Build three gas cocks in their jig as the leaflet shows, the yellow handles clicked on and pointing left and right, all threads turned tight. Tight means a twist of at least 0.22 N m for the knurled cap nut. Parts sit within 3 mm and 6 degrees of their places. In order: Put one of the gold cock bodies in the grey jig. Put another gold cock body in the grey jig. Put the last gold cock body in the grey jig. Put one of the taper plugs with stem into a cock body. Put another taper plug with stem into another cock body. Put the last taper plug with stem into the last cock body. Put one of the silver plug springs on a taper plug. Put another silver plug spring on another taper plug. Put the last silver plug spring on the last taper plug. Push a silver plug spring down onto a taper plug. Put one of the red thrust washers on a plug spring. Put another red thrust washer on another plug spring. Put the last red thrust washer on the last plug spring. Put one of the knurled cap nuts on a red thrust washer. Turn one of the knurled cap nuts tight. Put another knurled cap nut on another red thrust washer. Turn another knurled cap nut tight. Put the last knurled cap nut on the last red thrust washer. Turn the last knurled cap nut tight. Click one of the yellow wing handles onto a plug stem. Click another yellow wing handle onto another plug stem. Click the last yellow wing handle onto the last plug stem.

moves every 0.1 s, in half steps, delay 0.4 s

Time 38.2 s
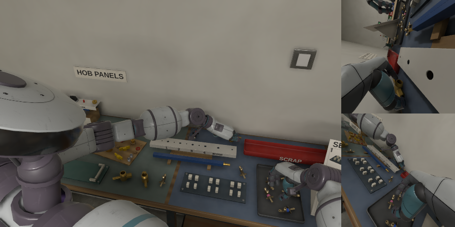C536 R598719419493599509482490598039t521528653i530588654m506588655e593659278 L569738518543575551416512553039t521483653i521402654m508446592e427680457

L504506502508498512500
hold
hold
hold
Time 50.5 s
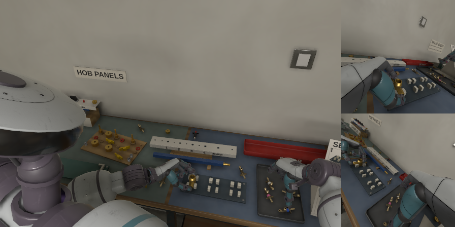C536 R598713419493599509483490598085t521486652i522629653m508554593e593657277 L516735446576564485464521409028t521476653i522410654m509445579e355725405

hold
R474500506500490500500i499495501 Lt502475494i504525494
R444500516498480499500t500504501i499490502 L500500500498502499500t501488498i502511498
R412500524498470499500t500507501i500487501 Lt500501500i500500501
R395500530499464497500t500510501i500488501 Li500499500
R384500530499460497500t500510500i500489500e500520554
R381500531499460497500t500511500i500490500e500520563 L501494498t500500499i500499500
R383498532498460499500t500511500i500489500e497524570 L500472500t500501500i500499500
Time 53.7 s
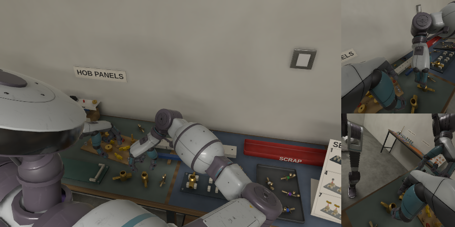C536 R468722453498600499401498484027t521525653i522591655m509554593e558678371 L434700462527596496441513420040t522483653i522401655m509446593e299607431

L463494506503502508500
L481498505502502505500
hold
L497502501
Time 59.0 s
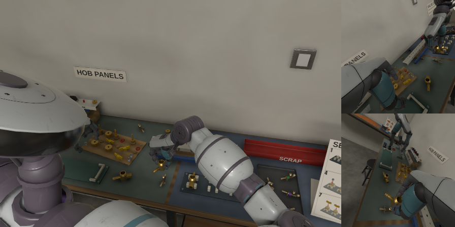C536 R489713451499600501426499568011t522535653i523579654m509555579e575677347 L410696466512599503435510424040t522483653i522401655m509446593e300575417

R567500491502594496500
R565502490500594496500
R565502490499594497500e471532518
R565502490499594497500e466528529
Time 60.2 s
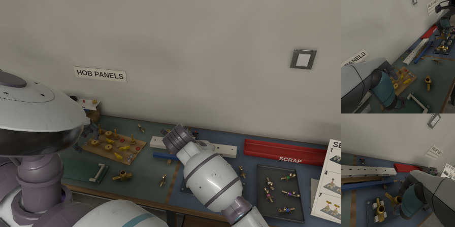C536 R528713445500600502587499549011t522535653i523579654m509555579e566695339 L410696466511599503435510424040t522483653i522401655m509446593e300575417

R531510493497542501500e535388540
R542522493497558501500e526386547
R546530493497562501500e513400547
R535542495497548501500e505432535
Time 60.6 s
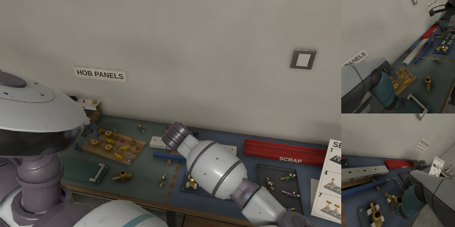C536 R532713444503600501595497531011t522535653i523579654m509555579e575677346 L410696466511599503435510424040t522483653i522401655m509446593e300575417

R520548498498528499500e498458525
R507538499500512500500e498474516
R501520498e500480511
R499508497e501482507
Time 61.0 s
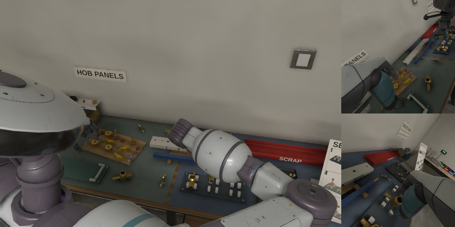C536 R540719442502600500600498493011t522535653i523579654m509555579e581655354 L410696466511599503435510424040t522483653i522401655m509446593e300575417

Re500484506
R499498502
hold
hold
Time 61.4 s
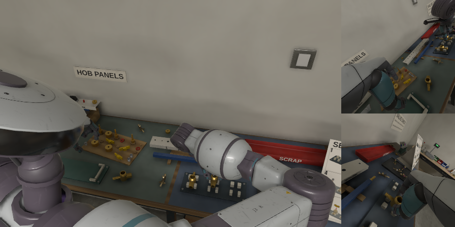C536 R542726442502600500599498484011t522535653i523579654m509555579e581649358 L410696466511599503435510424040t522483653i522401655m509446593e300575417

hold
hold
hold
R504506502496498500500e499490508
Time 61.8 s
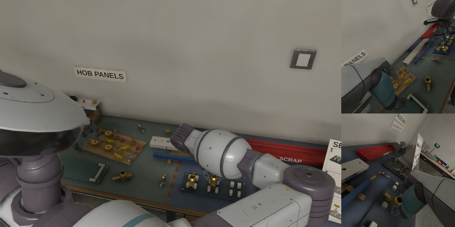C536 R541726442502600500599498484011t522535653i523579654m509555579e581647359 L410696466511599503435510424040t522483653i522401655m509446593e300575417

R505514504491496501500e497482514
R505512504493496501500e496478516
Re498478510
hold
hold
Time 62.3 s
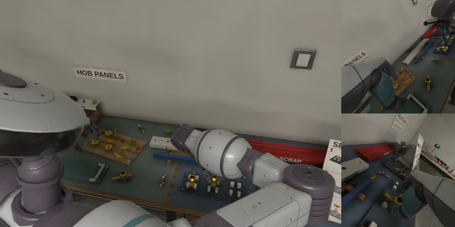C536 R542727442502600498599498486011t522535653i523579654m509555579e581646360 L410696466511599503435510424040t522483653i522401655m509446593e300575417

hold
hold
hold
R498502499
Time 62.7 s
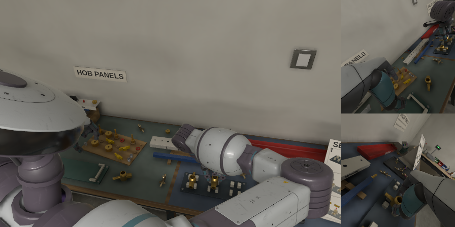C536 R542728443502600496599498487011t522535653i523579654m509555579e580642362 L410696466512599503435510424040t522483653i522401655m509446593e300575417

R498504499
R498508499
R498508499
R498510499
R500510500
R500512500
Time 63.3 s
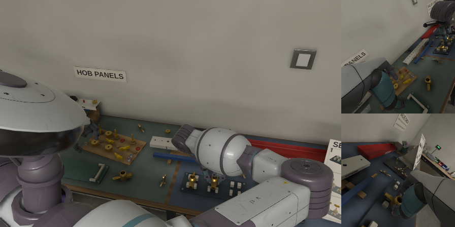C536 R542729442502600496599498487011t522535653i523579654m509555579e580643362 L410696466512599503435510424040t522483653i522401655m509446593e300575417

R500510500
R500510500
R502510501
R500510500
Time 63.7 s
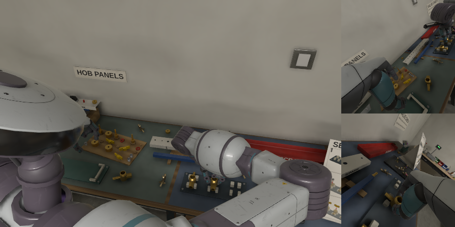C536 R542731442502600495599498487011t522535653i523579654m509555579e580644362 L410696466512599503435510424040t522483653i522401655m509446593e300575417

R500508500e498498504
hold
R500498500
hold
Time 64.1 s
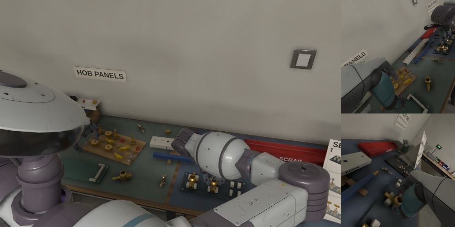C536 R542734442502600496599498487011t522535653i523579654m509555579e579646362 L410696466511599503435510424040t522483653i522401655m509446593e300575417

hold
hold
hold
hold
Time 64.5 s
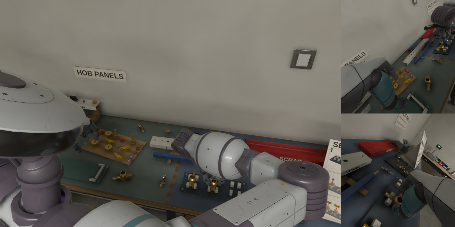C536 R542734443502600496599498487011t522535653i523579654m509555579e579645362 L410696466511599503435510424040t522483653i522401655m509446593e300575417

L504488512
L507476525
R502500501 L510462539
L511454546
L511456541
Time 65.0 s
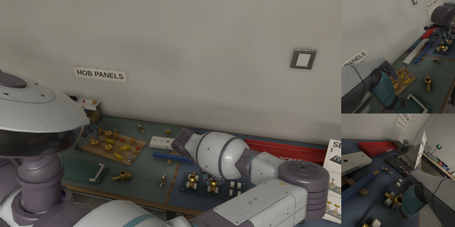C536 R542734443502600496599498487011t522535653i523579654m509555579e579645362 L410696466512599503435510424040t522483653i522401655m509446593e300575417

L509468532
Rt501517495i503483495m500501499 L504480521
L502490512
L500496504
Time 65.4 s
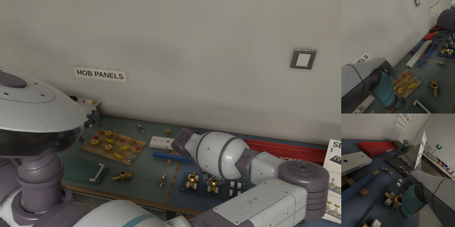C536 R542734443502600496599498487011t522535653i523579654m509555579e579645362 L412687475511599503435510424040t522483653i522401655m509446593e305567418

hold
hold
hold
hold
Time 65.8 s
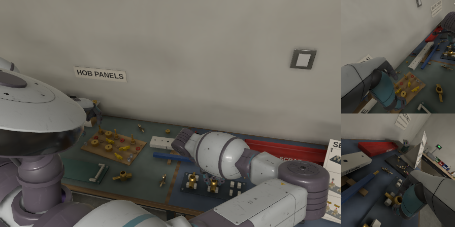C536 R542734443502600496599498487012t522535653i524579654m509556578e579645362 L413684478511599503435510424040t522483653i522401655m509446593e310561418

L502500501
L505500504502498501500
L507500509503498499500
L508500512504498500500e484528507
Re499506497 L509500515504498500500e480538507
L513500516505498498500e479542509
L516500519507496499500e478552512
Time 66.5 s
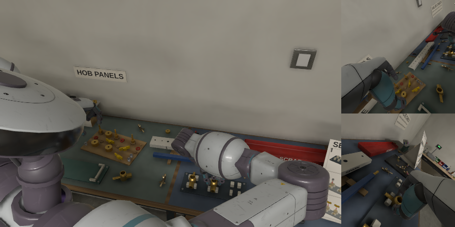C536 R542734443502600496599498487012t522535653i524579654m509556578e579645362 L414684479511599504436510424040t522483653i522401655m509446593e309562419

L518500520506494500500e475560514
L518500520506494500500e477568514
L520500521506496500500e477570514
L522498520506496500500e478578517
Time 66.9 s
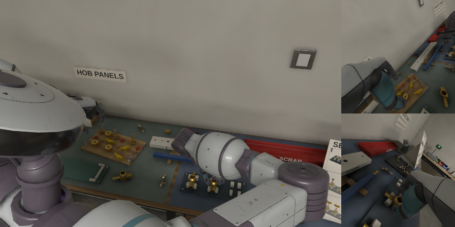C536 R542734443502600496599498487012t522535653i524579654m509556578e579646362 L416684482512599507437513424040t522483653i522401655m509446593e306568420

L523498518506494500500e482586518
L524498516504494502500e483590519
L523502514501496503500e488592519
L525498512501496503500e495594522
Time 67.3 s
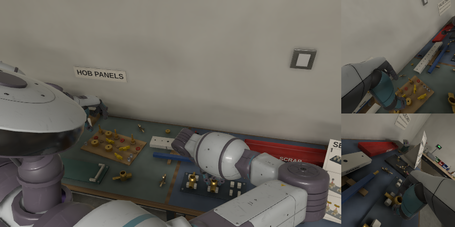C536 R542734443502600496599498487012t522535653i524579654m509556578e579646362 L419684486512599512440516422040t522483653i522401655m509446593e302581423

L526500511501496503500e500598522
L525496508498498504500e502596520
L525504502496498505500
L526494500498500506500
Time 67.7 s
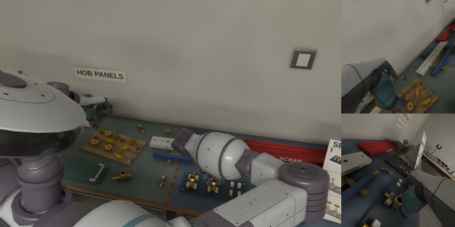C536 R542734443502600496599498487012t522535653i524579654m509556578e579646362 L424683490510598514442517420040t522483653i522401655m509446593e298599427

L526502494496502505500
L525496493494502504500
L523496490494502504500e525580517
L522496489494504504500e528578516
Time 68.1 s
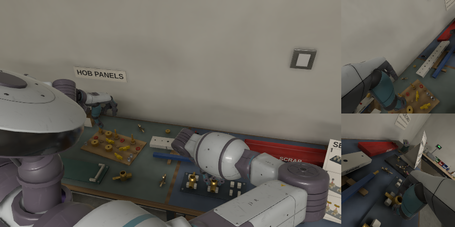C536 R542733443502600496599498487012t522535652i524579654m509556578e579646362 L429683491508599513444515419040t522483653i522401655m509446593e299619432

L521498487493506506500e531576515
L521498487493506506500e533566516
L520494489494506504500e531554515
L516498487494506504500e528550511
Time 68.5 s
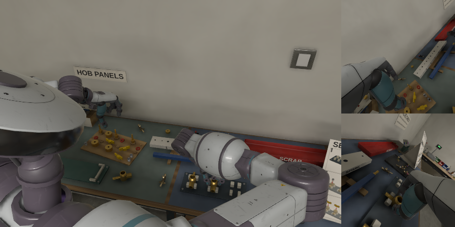C536 R542734443502600496599498487012t521535652i524579654m509556578e579646362 L434683490505599509442510419040t522483653i522401655m509446593e304637436

L513498488495506502500e525544508
L513494490495504502500e520534508
L508498490495504502500e519528506
L507498494e514520503
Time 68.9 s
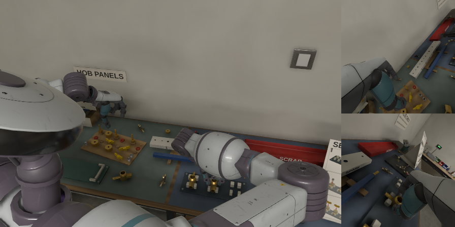C536 R542734443502600496599498487012t521535652i524579654m509556578e579646362 L438682487502600504438505421040t522483653i522401655m509446593e310650439

L504500495e508514501
hold
hold
hold
